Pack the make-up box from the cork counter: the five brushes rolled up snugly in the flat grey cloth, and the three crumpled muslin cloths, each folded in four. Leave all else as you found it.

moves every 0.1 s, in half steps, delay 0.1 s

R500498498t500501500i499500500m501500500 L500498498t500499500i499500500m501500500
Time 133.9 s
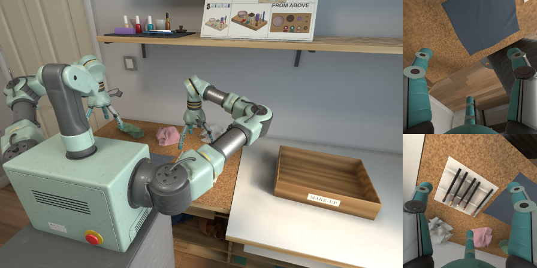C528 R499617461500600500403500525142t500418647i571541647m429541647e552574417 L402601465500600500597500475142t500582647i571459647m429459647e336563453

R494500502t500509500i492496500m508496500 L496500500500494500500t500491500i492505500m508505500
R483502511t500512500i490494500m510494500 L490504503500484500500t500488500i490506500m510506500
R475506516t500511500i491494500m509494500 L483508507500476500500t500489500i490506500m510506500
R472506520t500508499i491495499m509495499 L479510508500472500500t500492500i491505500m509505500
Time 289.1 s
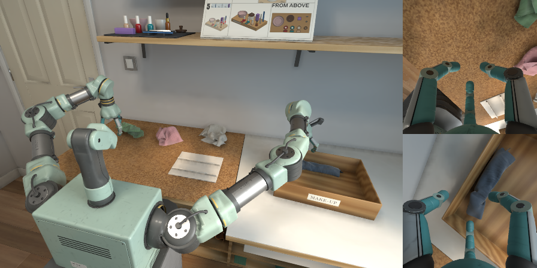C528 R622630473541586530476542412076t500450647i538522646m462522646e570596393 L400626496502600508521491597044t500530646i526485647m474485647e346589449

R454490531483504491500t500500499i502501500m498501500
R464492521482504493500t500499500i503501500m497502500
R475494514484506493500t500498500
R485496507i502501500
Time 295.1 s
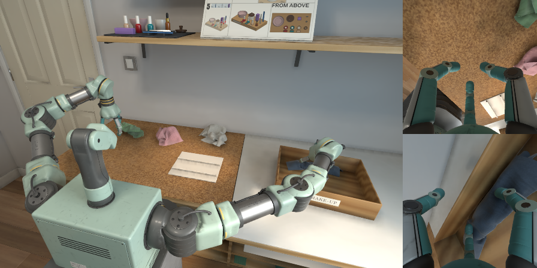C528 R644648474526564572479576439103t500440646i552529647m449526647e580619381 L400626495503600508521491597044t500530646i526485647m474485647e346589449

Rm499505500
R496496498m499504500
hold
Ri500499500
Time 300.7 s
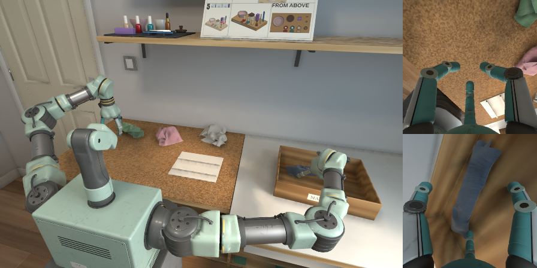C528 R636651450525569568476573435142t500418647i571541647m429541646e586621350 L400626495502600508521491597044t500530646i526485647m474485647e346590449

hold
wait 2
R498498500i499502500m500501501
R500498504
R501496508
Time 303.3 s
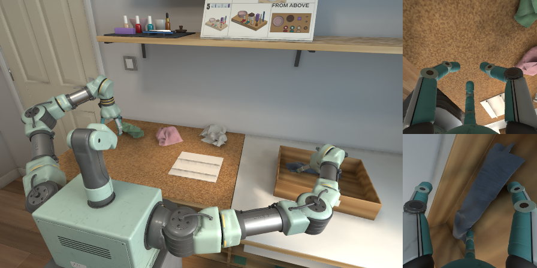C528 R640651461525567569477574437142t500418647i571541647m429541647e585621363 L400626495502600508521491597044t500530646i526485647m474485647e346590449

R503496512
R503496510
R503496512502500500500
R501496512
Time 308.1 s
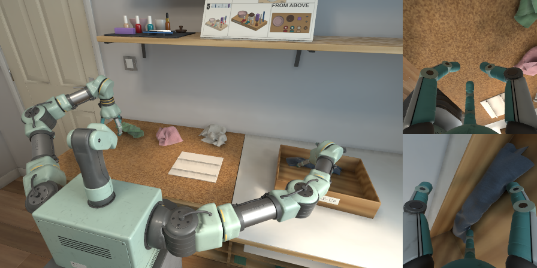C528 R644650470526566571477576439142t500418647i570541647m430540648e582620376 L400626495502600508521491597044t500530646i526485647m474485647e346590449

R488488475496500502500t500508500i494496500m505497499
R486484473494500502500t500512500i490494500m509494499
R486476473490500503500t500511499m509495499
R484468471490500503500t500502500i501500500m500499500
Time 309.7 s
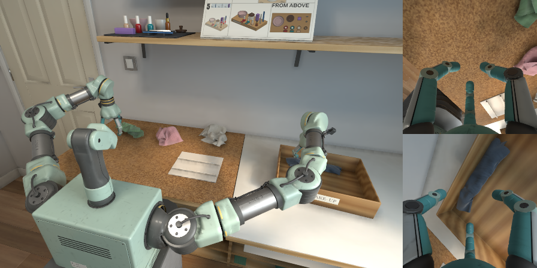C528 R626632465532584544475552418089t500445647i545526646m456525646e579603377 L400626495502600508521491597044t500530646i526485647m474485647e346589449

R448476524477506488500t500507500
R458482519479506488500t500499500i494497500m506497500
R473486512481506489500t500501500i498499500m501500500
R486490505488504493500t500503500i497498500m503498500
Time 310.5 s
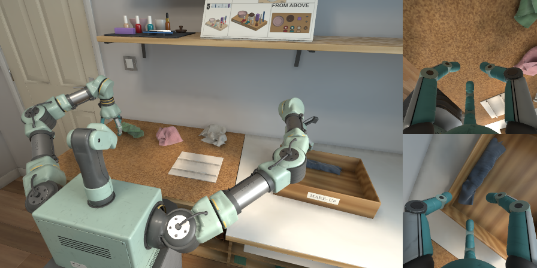C528 R618628469541587529475541412074t500453646i538522646m462522646e573596387 L400626495502600508521491597044t500530646i526485647m474485647e345589449

hold
hold
L513502513508490501500t500499500i497501499m503501499
L526506528516480501500t500495498i492504497m508504497
L537512541522472502500t500498500i497502499m503502499
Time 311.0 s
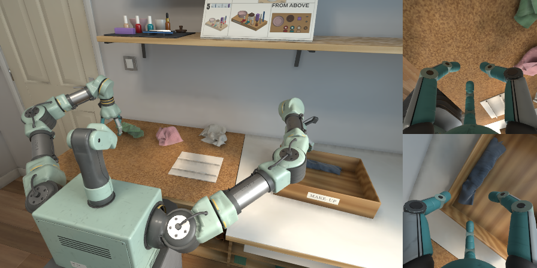C528 R618628469541586529475541412080t500452646i541524646m459524646e573596387 L401626497502599511519489598041t500529646i524486646m476486646e347590450

L539514545524470502500t500495499i494504498m507504498
L539516545526468502500t500501501i504498501m497498501
L537518543526468502500i504498502m496498502
L533520543526468502500
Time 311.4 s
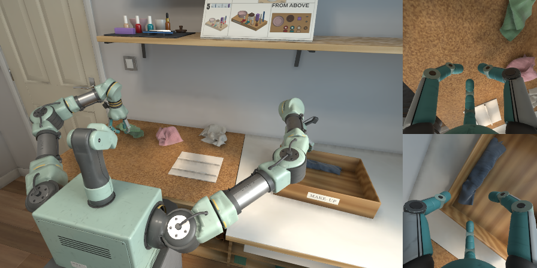C528 R618628469541587529475541412080t500452646i541524646m459524646e573596387 L407628504498597523503477597031t500526646i520489645m481489645e351591453

L531520542526470502500
L529522544524470502500
L527524544524470502500
L523526546524470502500
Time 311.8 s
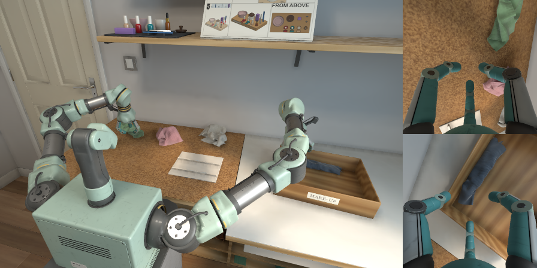C528 R618628469541587529475541412080t500452646i541524646m459524646e573596387 L412632512491593536486463592039t500528646i524486647m476486647e358594457

L519528546526470502500i499500499m501501499
L517530547524470504500t500497499i495503498m505503498
L514536551519468507500t500498500i499501500m501501500
L516542555517470509500t500497499i496503499m505502499e577510522
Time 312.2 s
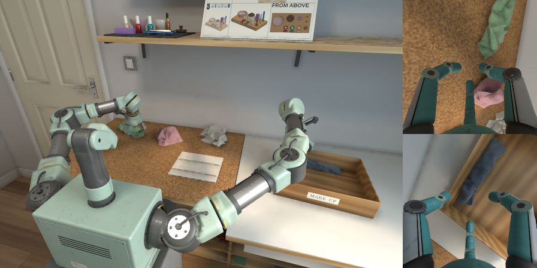C528 R618628469541587529475541412080t500452646i541524646m459524646e573596387 L416637521482587547470450581037t500527646i523487646m477487646e365597461

L518548557517470511500t500493498i491505497m509505497e587504519
L518550557517470511500t500501501i501499501m499499501e593504515
L516550555517470511500e597516515
L514548551517470511500e597526511
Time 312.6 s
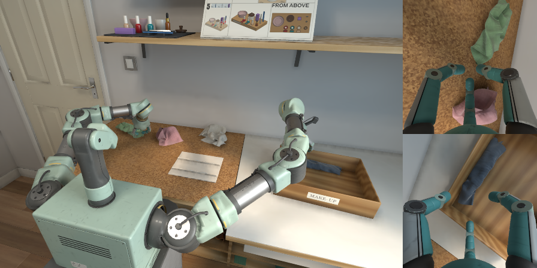C528 R618628469541587529475541412080t500452646i541524646m459524646e573596387 L419645532467580550459440569025t500522645i517490645m483490645e378598464

L513544545517470511500e598532507
L510534533519470509500
L506522523517472509500
L501510510512480507500
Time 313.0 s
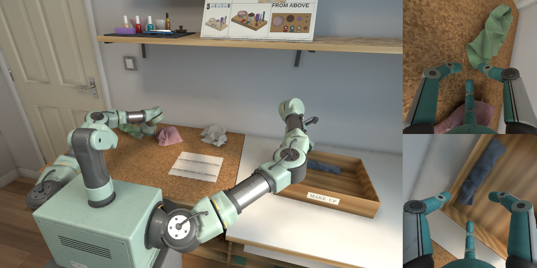C528 R618628469541587529475541412080t500452646i541524646m459524646e573596386 L421654540453572550452431554035t500526647i522487647m478487647e395602465

hold
hold
L498498498
hold
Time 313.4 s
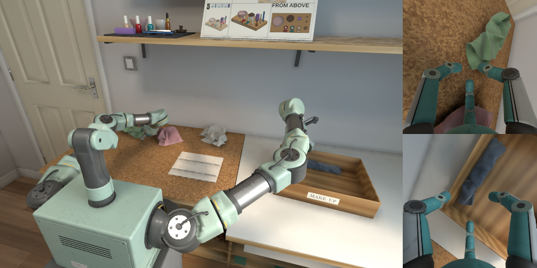C528 R618628469541587529475541412080t500452646i541524646m459524646e573596386 L421655542446568549450427546035t500526647i522487647m478487647e401604465

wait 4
L496498498
hold
hold
L496498498
hold
hold
L490502505
L483508511
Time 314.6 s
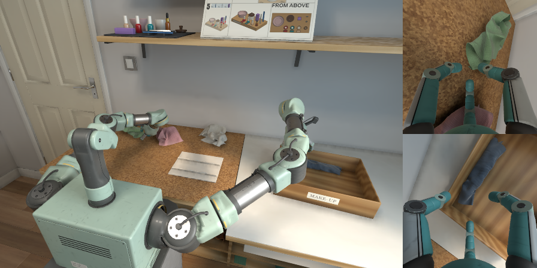C528 R618628469541587529475541412080t500452646i541524646m459524646e573596386 L421655542446568549450427547035t500526647i522487647m478487647e401604465

L477512516
L477510516
L477504516
L479500514
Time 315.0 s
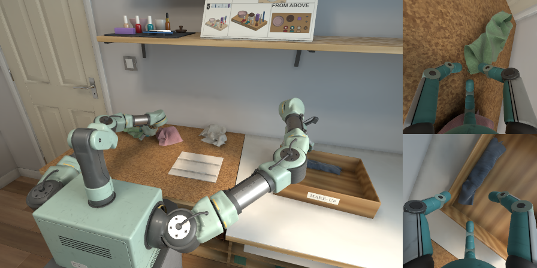C528 R618628469541587529475541412080t500452646i541524646m459524646e573596386 L418657545446568549450427547035t500526647i522487647m478487647e400607466

L481498513
L481498513
L483498511
L483498509t500497500i498501500m502501500
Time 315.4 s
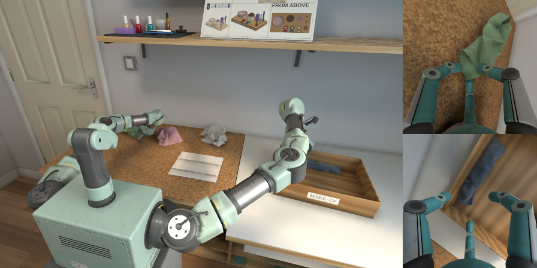C528 R618628469541587529475541412080t500452646i541524646m459524646e573596386 L415657547446568549450427547035t500526647i522487647m478487647e399608466

L490500505t500495499i494503498m506503498
Lt500496500i497502500m503502500
L500500496t500497499i497502499m503502499
L502498494502500500500t500494498i492505497m508505497
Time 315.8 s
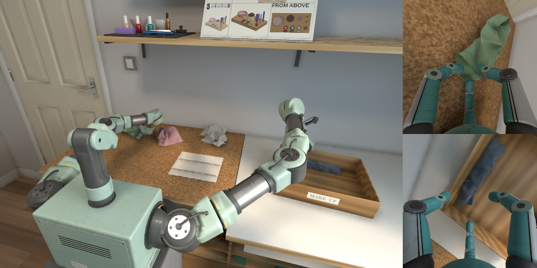C528 R618628469541587529475541412080t500452646i541524646m459524646e573596386 L414658549446568549450427547027t500522646i519489646m482489646e399609466

L500500494t500496500i496502500m504502500
Lt500497501i498501501m502501501
L498500496t500498501i499500502m501501502
L500500496t500496501i497502501m503502501
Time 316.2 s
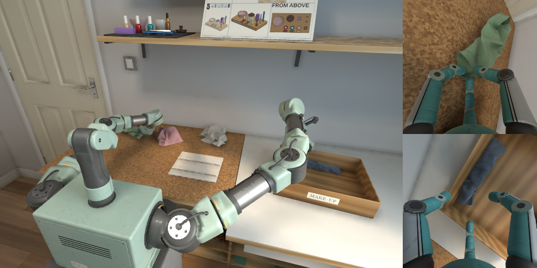C528 R618628469541587529475541412080t500452646i541524646m459524646e573596386 L414658548446568550450427546018t500518646i514492646m486492646e399609466

L500500494t500495500i496502500m504502500
L500500494t500495500i496503500m505503500
Lt500495500i495503500m505503500
Lt500495500m505503500
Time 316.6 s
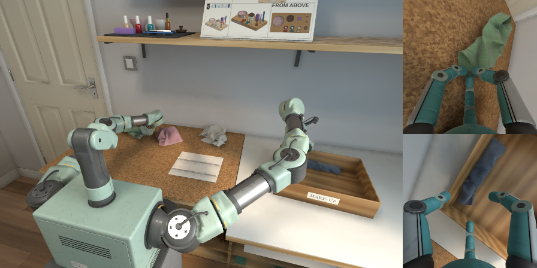C528 R618628469541587529475541412080t500452646i541524646m459524646e573596386 L415659548446568550450427546007t500512647i511494647m490494647e399609466

L498498498t500495500i495503500m505503500
Lt500494500i495503500m506504499
Lt500493499i494503499m503502498
Li492503499
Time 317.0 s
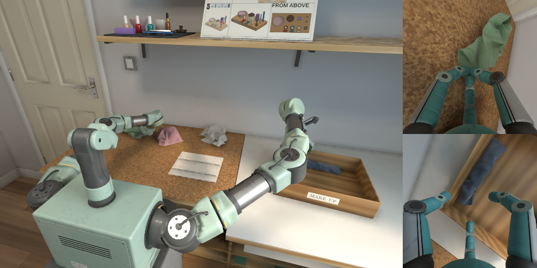C528 R618628469541587529475541412080t500452646i541524646m459524646e573596386 L415658548446568550450427546002t500508648i508497648m491495649e399609466

Lt500493496i492503496m510506495
Lt500488493i486507490m518511490
Lt500483489i479511484m524515484
Lt500481489i478511484m525515483
R484490495500498502500t500508500i496498500m504497500 L496494494
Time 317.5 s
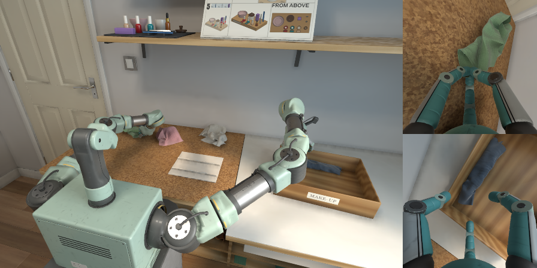C528 R618628469541587529475541412080t500452646i541524646m459524646e573596387 L415658548446568550450427546000t500507648i506498648m491495649e399609466

R461478491499496508500t500510500 L497484488500504500500
R437464487499496514500t500505500i496497500m504498500 L495470482502506502500
R421458484501496516500t500504500i496498500m504498500 L494460477504508502500
R415458484501494516500i496498500m504498500 L494456473504508502500
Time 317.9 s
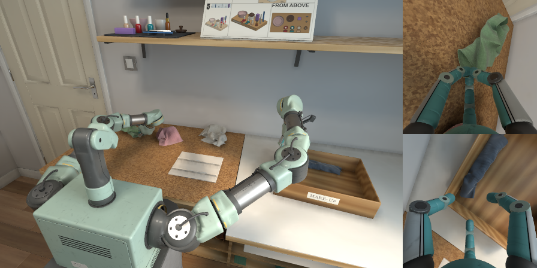C528 R611625468536589529475539412069t500460646i537522646m463521646e573594385 L415656546447567551452426547000t500506648i506498648m492494649e397606466

R415462486501494518500i496498500m504498500 L496458474502508502500
R415466486499494518500t500503500i496498500m504498500 L496456472502508502500
R413470485499494518500t500501500i499499500m502499500 L496456472504512502500
R409474485499494518500i499499500 L494452469504516502500
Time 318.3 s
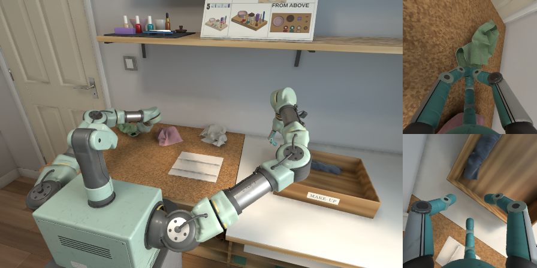C528 R594619465524592531474537411059t500463646i533519646m467519646e573590381 L414647541449565556456424548000t500506648i506498648m492494649e390598464

R407478485499494518500t500499500 L494450467506520504500
R407482485501494518500 L495450465506520504500
R405486485501492520500 L495450464506522504500
R405490485502492524500 L495448462506520502500
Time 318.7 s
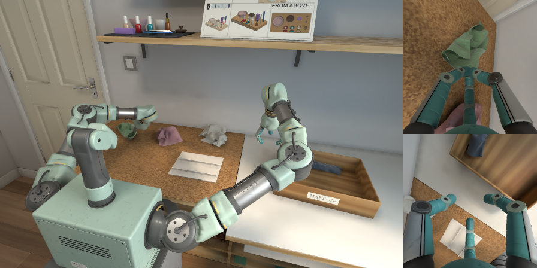C528 R580616463515594531474534410060t500462646i533519646m467519646e572588380 L414640537454562563463422550000t500506648i506498648m492494649e383592462

R401490487502492524500 L495444460506520502500
R399492486502492526500 L495444460506520504500
R397494486502492524500 L493442457504520504500
R411496487500492522500 L493452463504518504500
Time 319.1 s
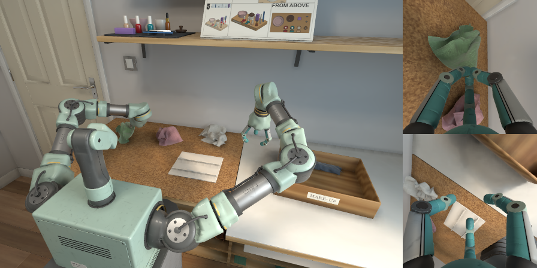C528 R563615461499594533473531409060t500462646i533519646m467519646e573589379 L414631530461559571471419551000t500506647i506498648m492494649e375585458

R442496492 L496468476
hold
hold
hold
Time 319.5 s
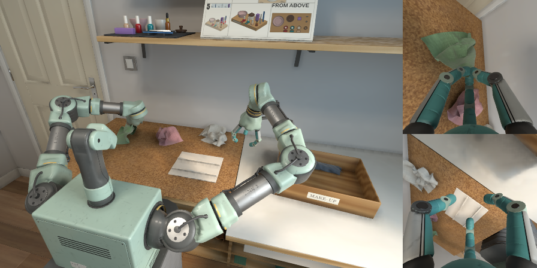C528 R553615460491594533473529408060t500462646i533519646m467519646e574591379 L413626527465557574476418552000t500506647i506498648m492494649e370581455

hold
hold
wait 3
L511502481498500498500
L527506460494500496500
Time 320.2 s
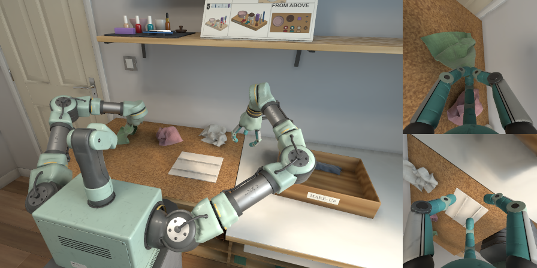C528 R553615460491594533473529408060t500462646i533519646m467519646e574591379 L413626527465557574476418552000t500506647i506498648m492494649e370581455

L538508445492498495500
L540510443492498495500
L538512443490498495500
L538514445490498495500
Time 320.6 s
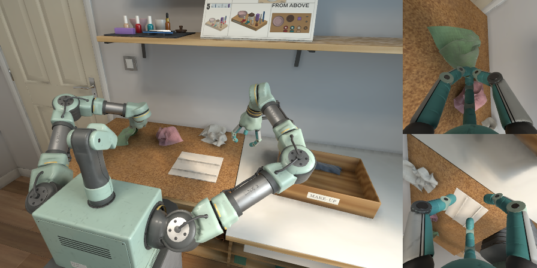C528 R553615460491594533473529408060t500462646i533519646m467519646e574591379 L420628518466561571473421555000t500506647i506498648m492494649e373579455

L536514445490498495500
L538514445490498495500
L536514445492498495500
L536516445492498495500
